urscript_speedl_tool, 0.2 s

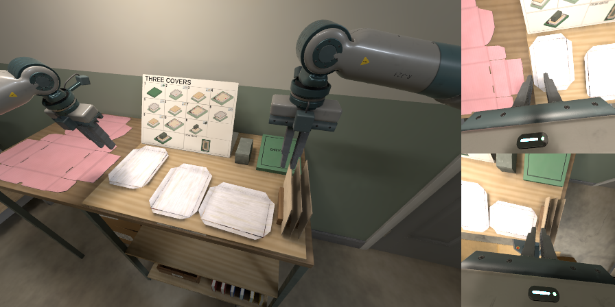R 148 326 341, 0 100 0, 97 0 -23, 12. L -430 395 502, 7 96 26, 97 -1 -22, 30. Base. Camera 541, 0 66 75, 100 0 0

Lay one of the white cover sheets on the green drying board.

speedl(in_tool([0.000, 0.000, 0.000, 0.00, 0.00, 0.00]), a=5) # right
rq_move(230) # right
speedl(in_tool([0.007, -0.033, 0.141, 0.02, 0.10, 0.05]), a=5) # left
rq_move(196) # left
set_base([0.000, 0.000, 0.00])
